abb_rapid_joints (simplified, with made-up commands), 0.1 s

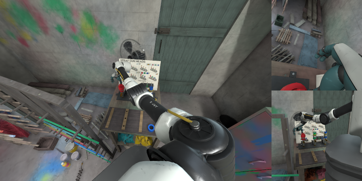R joints 58 15 38 30 -66 -37, 678 -344 964, 0 0 -100, 93 37 0, 75, tips 10 5 124, 24 95 126, 6 95 125, -10 41 65, -21 39 59. Torso joints 433. Base. Head -40 45. Camera 58 -56 1538, 54 -45 -71, -64 -77 0
MoveAbsJ [57.7,15.3,38.1,29.5,-66.0,-37.4], v10, fine, tool0;
g_MoveTo 74.9;
Set_thumb [9.9,5.0,124.4];
Set_index [23.8,94.7,125.7];
Set_middle [6.1,95.0,125.3];
Set_ring [-9.7,40.7,65.4];
Set_little [-21.1,39.1,59.3];
Set_torso [433.0];
Set_base [0.0,0.0,0.0];
Set_head [-39.7,45.3];

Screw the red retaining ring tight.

MoveAbsJ [51.7,17.1,48.7,30.6,-69.9,-34.0], v500, fine, tool0;
g_MoveTo 83.3;
Set_thumb [13.9,-4.0,124.4];
Set_index [23.9,95.5,125.9];
Set_ring [-9.7,40.8,65.5];
Set_little [-21.6,39.0,58.6];
